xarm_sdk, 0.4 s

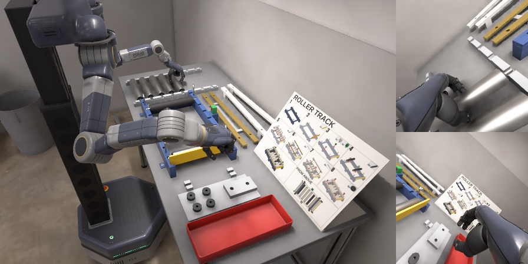R 363 -552 232, 24 5 -97, 95 17 25, 30, tips 15 24 124, 24 69 126, 6 69 125, -10 40 65, -21 39 59. L 482 323 32, -11 0 -99, -99 0 11, 38, tips 15 -19 125, 24 -72 125, 6 -72 125, -10 -41 66, -22 -39 59. Base. Camera 81 -1111 794, 28 74 -61, 93 -36 -1
right.set_servo_cartesian([362.5, -551.5, 231.8, 165.5, -0.2, 100.5])
right.set_gripper_position(265)
right.move_thumb(14.7, 24.3, 124.3)
right.move_index(24.1, 69.3, 125.6)
right.move_middle(5.9, 69.2, 125.3)
right.move_ring(-9.6, 40.3, 65.5)
right.move_little(-21.0, 39.1, 59.2)
left.set_servo_cartesian([482.2, 322.8, 31.5, 173.9, -0.1, -90.0])
left.set_gripper_position(333)
left.move_thumb(15.3, -19.0, 124.6)
left.move_index(23.9, -71.7, 125.4)
left.move_middle(6.0, -71.6, 125.3)
left.move_ring(-9.9, -40.6, 65.7)
left.move_little(-21.6, -39.0, 59.5)
base.move(0.0, 0.0, 0.0)

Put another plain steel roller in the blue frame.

right.set_servo_cartesian([362.4, -551.5, 231.8, 165.5, -0.1, 100.6])
right.set_gripper_position(262)
right.move_thumb(14.8, 24.4, 124.3)
right.move_ring(-9.6, 40.4, 65.1)
right.move_little(-21.0, 39.9, 58.4)
left.set_servo_cartesian([481.5, 322.5, 30.2, 173.8, -0.1, -90.0])
left.set_gripper_position(173)
left.move_thumb(16.3, -39.9, 119.7)
left.move_index(23.0, -61.5, 123.4)
left.move_middle(6.3, -61.7, 122.3)
left.move_ring(-9.9, -40.6, 62.7)
left.move_little(-20.6, -39.0, 56.5)
base.move(-0.1, 0.0, 0.0)
